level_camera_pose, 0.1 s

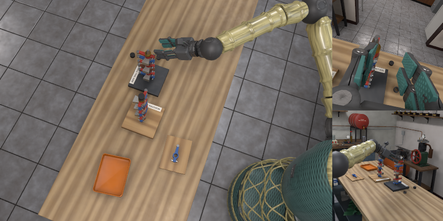R 27 1103 720, -81 50 31, 36 0 93, 47. Camera 1364, 4 93 37, 100 -4 0
R507776430419550531536500593047

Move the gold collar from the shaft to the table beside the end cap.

R497774427419550531536500593047
